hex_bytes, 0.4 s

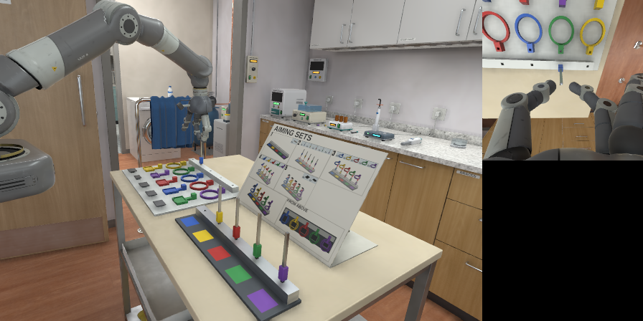R -160 271 1226, 2 100 7, -54 -4 84, 24, tips 0 -25 176, 30 122 160, 0 22 178, -30 125 156. Base. Camera 431, 1 29 96, 100 -5 0

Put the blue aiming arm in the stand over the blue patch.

82E7D5B518008077E2D81800800800800800800800800800800800800800800800
